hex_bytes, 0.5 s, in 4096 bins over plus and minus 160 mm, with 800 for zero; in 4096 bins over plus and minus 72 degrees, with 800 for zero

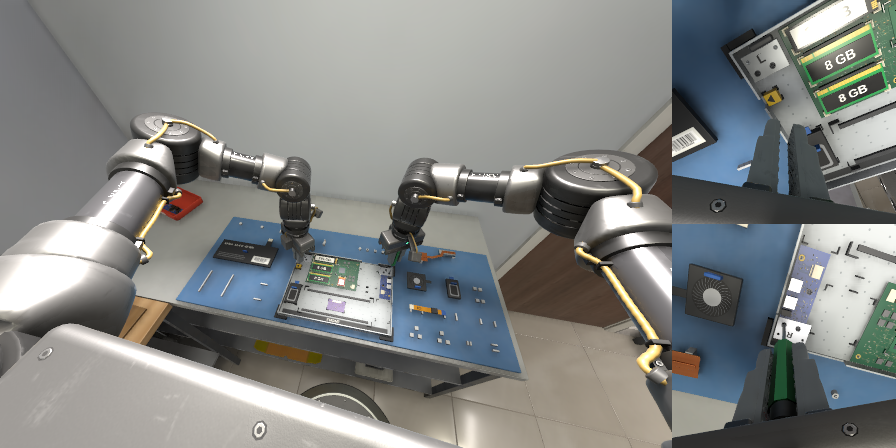R 177 572 377, 0 100 0, -95 0 -31, 16. L -117 591 395, -8 99 -6, 61 0 -79, 9. Base. Head 14 48. Camera 690, 0 74 67, 100 0 0

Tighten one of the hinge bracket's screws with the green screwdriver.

8008008007FF802949FFF800800800800800800E9B800800800800800
